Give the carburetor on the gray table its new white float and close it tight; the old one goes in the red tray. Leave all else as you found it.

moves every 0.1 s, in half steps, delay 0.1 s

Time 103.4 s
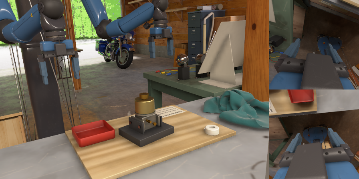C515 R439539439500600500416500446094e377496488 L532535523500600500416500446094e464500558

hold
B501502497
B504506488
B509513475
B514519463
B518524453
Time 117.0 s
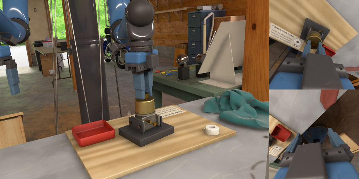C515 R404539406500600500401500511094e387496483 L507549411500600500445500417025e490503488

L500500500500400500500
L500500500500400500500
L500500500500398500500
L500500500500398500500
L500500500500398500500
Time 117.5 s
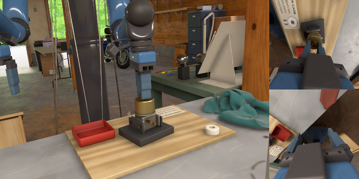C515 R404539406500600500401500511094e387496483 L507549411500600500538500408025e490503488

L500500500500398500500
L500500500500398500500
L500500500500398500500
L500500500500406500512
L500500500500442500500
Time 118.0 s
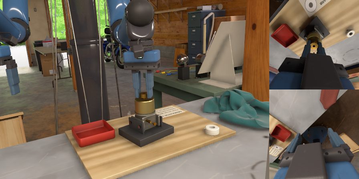C515 R404539406500600500401500511094e387496483 L507549411500600500598500480025e490503488

L500500500500480500500
hold
L500500500500508500500
L500498502500544500500
L500498502500582500500
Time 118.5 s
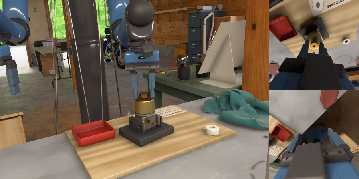C515 R404539406500600500401500511094e387496483 L507549411500600500599500490037e490503488

L500500500500598500500
L500500500500602500500
L500500500500602500500
L498500500500602500500
L498500500500602500500
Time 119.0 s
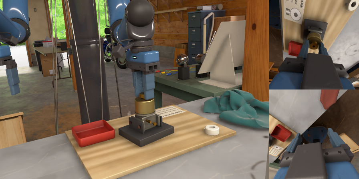C515 R404539406500600500401500511094e387496483 L507549411500600500550500413037e490503488

L500498500500600500500
L500498502500602500500
L500500502500602500500
L500500500500600500500
L500500500500602500500
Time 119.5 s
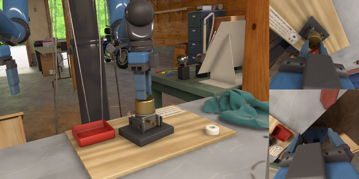C515 R404539406500600500401500511094e387496483 L506549411500600500456500410037e490503488

L500500500500602500500
L500500500500602500500
L500498500500602500500
L500498500500602500500
L500500500500602500500
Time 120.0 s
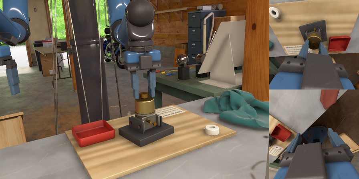C515 R404539406500600500401500511094e387496483 L506549411500600500401500487037e490503488

L500500500500600500500
L500498500500602498500
L500498502500602498500
L500500502500602500500
L500500500500602500500
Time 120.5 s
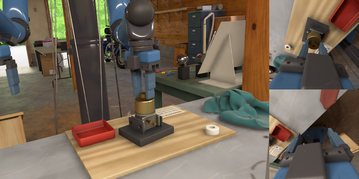C515 R404539406500600500401500511094e387496483 L507549411500600500434500575037e490503488

L500500500500600500500
L500500500500602500500
L500500500500602500500
L500498500500602500500
L500498500500602500500
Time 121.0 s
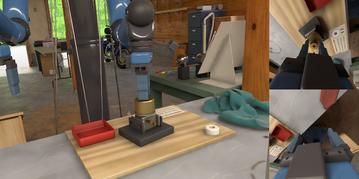C515 R404539406500600500401500511094e387496483 L507549411500600500526500597037e490503488

L500500500498594500500
L498500500498558500500
hold
L500498502500502500500
L500500502500500500479
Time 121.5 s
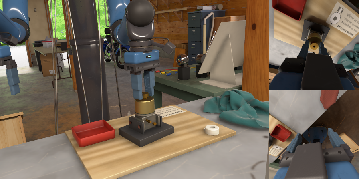C515 R404539406500600500401500511094e387496483 L506549411499600500573501568037e490503488

L500500500
hold
hold
hold
hold
hold
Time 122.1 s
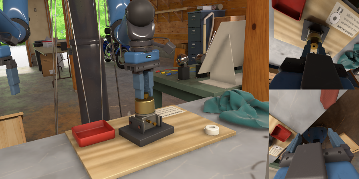C515 R404539406500600500401500511094e387496483 L507549411500600500573501568025e490503488

hold
L500500500500456500500
L500500500500414500500
L500500500500400500500
L500500500500398500500
L500500500500398500500
